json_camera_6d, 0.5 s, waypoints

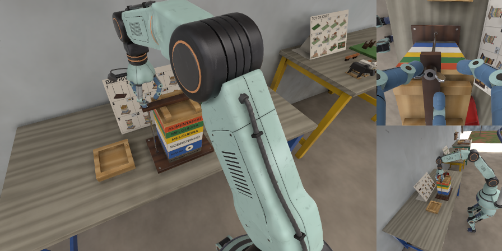R -156 -100 676, 0 67 74, 8 -74 67, 52, tips 0 -32 146, 30 17 147, -30 17 147. Base. Camera 1521, 0 -68 -74
{"arm": {"position": [-0.156, -0.100, 0.676], "rotation": [-0.997, -0.061, 0.051, 0.079, -0.736, 0.672], "gripper": 0.052, "thumb": [0.000, -0.032, 0.146], "index": [0.030, 0.017, 0.147], "middle": [-0.030, 0.017, 0.147]}, "base": [0.000, 0.000, 0.000]}

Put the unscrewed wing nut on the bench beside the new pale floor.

{"arm": {"position": [-0.157, -0.087, 0.670], "rotation": [-0.997, -0.062, 0.054, 0.082, -0.736, 0.672], "gripper": 0.054, "thumb": [0.000, -0.034, 0.146], "index": [0.030, 0.017, 0.147], "middle": [-0.030, 0.017, 0.147]}, "base": [0.000, 0.000, 0.000]}
